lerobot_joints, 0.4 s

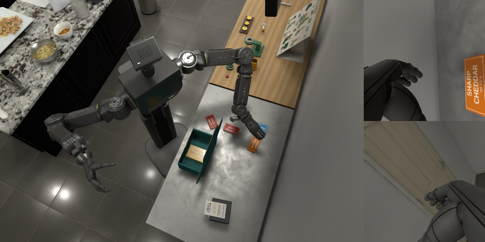R joints 100 117 -62 130 -85 47 -75, 387 -396 625, 71 67 -20, 66 -74 -15, 81, tips 13 -10 103, 18 89 104, 3 90 105, -11 90 102, -24 88 86. L joints 75 68 -116 109 4 -50 63, 500 375 136, 21 50 -84, -95 31 -5, 81, tips 12 15 101, 17 -93 101, 3 -94 103, -11 -95 100, -24 -92 83. Torso joints 913. Base. Camera 774 -243 1549, -39 20 -90, 60 80 -9
{"right_j1.pos": 100.2, "right_j2.pos": 117.1, "right_j3.pos": -62.1, "right_j4.pos": 130.4, "right_j5.pos": -84.7, "right_j6.pos": 46.6, "right_j7.pos": -75.2, "right_grip.pos": 100, "right_thumb_x.pos": 12.5, "right_thumb_y.pos": -10.4, "right_thumb_z.pos": 103.3, "right_index_x.pos": 17.8, "right_index_y.pos": 89.0, "right_index_z.pos": 104.3, "right_middle_x.pos": 3.3, "right_middle_y.pos": 89.6, "right_middle_z.pos": 105.3, "right_ring_x.pos": -10.6, "right_ring_y.pos": 89.9, "right_ring_z.pos": 102.2, "right_little_x.pos": -23.6, "right_little_y.pos": 87.8, "right_little_z.pos": 85.8, "left_j1.pos": 75.0, "left_j2.pos": 68.0, "left_j3.pos": -116.4, "left_j4.pos": 108.8, "left_j5.pos": 3.9, "left_j6.pos": -50.4, "left_j7.pos": 62.5, "left_grip.pos": 100, "left_thumb_x.pos": 12.2, "left_thumb_y.pos": 14.7, "left_thumb_z.pos": 101.2, "left_index_x.pos": 17.2, "left_index_y.pos": -93.0, "left_index_z.pos": 101.4, "left_middle_x.pos": 3.2, "left_middle_y.pos": -93.9, "left_middle_z.pos": 103.0, "left_ring_x.pos": -10.7, "left_ring_y.pos": -94.7, "left_ring_z.pos": 100.0, "left_little_x.pos": -23.6, "left_little_y.pos": -91.8, "left_little_z.pos": 82.7, "t1.pos": 912.6, "forward.pos": 0.0, "left.pos": 0.0, "turn_left.pos": 0.0}

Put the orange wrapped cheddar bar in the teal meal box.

{"right_j1.pos": 100.3, "right_j2.pos": 117.3, "right_j3.pos": -62.2, "right_j4.pos": 130.5, "right_j5.pos": -84.5, "right_j6.pos": 46.5, "right_j7.pos": -75.4, "right_grip.pos": 100, "right_thumb_x.pos": 12.5, "right_thumb_y.pos": -10.3, "right_thumb_z.pos": 103.3, "right_index_x.pos": 17.8, "right_index_y.pos": 89.0, "right_index_z.pos": 104.3, "right_middle_x.pos": 3.3, "right_middle_y.pos": 89.6, "right_middle_z.pos": 105.3, "right_ring_x.pos": -10.6, "right_ring_y.pos": 89.9, "right_ring_z.pos": 102.2, "right_little_x.pos": -23.6, "right_little_y.pos": 87.8, "right_little_z.pos": 85.8, "left_j1.pos": 70.4, "left_j2.pos": 47.4, "left_j3.pos": -110.9, "left_j4.pos": 91.0, "left_j5.pos": 23.1, "left_j6.pos": -73.0, "left_j7.pos": 78.7, "left_grip.pos": 100, "left_thumb_x.pos": 12.3, "left_thumb_y.pos": 14.5, "left_thumb_z.pos": 101.3, "left_index_x.pos": 17.2, "left_index_y.pos": -93.0, "left_index_z.pos": 101.4, "left_middle_x.pos": 3.2, "left_middle_y.pos": -94.2, "left_middle_z.pos": 102.5, "left_ring_x.pos": -10.6, "left_ring_y.pos": -94.2, "left_ring_z.pos": 100.2, "left_little_x.pos": -23.6, "left_little_y.pos": -91.9, "left_little_z.pos": 82.7, "t1.pos": 913.0, "forward.pos": -0.1, "left.pos": 0.0, "turn_left.pos": 0.0}
